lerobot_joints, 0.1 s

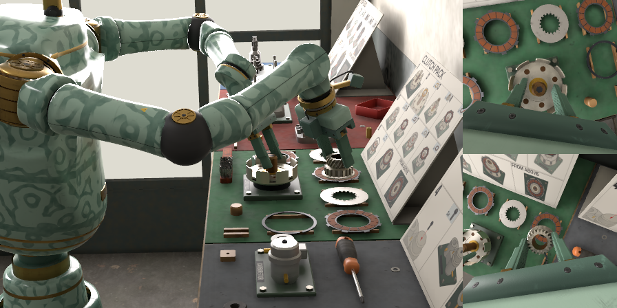R joints 87 25 -65 77 -141 100 -20, 645 -120 997, 32 22 -92, 58 -82 0, 47. L joints 98 33 -99 110 -138 81 35, 521 86 923, 37 -16 -92, -42 -91 -1, 50. Torso joints 292. Base. Camera 470 -1547 1499, -2 95 -33, 100 1 -3
{"right_j1.pos": 86.7, "right_j2.pos": 25.3, "right_j3.pos": -65.2, "right_j4.pos": 76.9, "right_j5.pos": -141.5, "right_j6.pos": 100.4, "right_j7.pos": -19.7, "right_grip.pos": 42, "left_j1.pos": 97.8, "left_j2.pos": 33.5, "left_j3.pos": -98.7, "left_j4.pos": 110.4, "left_j5.pos": -138.0, "left_j6.pos": 81.0, "left_j7.pos": 34.9, "left_grip.pos": 45, "t1.pos": 291.5, "forward.pos": 0.0, "left.pos": 0.0, "turn_left.pos": 0.0}

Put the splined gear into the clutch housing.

{"right_j1.pos": 86.8, "right_j2.pos": 25.3, "right_j3.pos": -65.2, "right_j4.pos": 77.0, "right_j5.pos": -141.5, "right_j6.pos": 100.4, "right_j7.pos": -19.7, "right_grip.pos": 27, "left_j1.pos": 99.0, "left_j2.pos": 33.6, "left_j3.pos": -98.1, "left_j4.pos": 110.5, "left_j5.pos": -136.7, "left_j6.pos": 82.0, "left_j7.pos": 34.0, "left_grip.pos": 45, "t1.pos": 291.6, "forward.pos": 0.0, "left.pos": -0.1, "turn_left.pos": 0.0}
